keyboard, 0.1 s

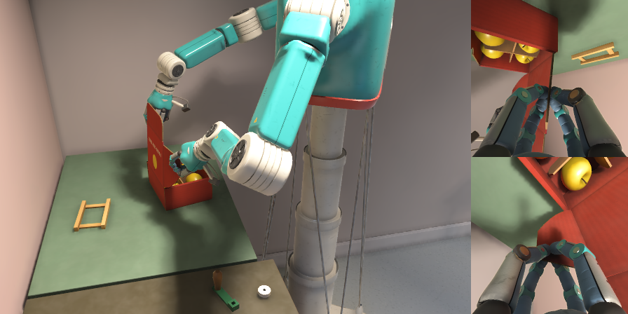R -273 538 1270, -35 94 1, -82 -29 -50, 2, tips 0 -7 122, 10 0 123, 0 8 123, -10 0 123. L -167 564 1035, -62 62 48, -6 58 -81, 2, tips 0 7 123, 8 0 123, 0 -8 123, -7 0 123. Base. Camera 733, 0 46 89, 100 0 0

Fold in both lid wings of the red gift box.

R> d5 s1 k1 e6 l1 x2 L> d2 w5 i1 q5 x2
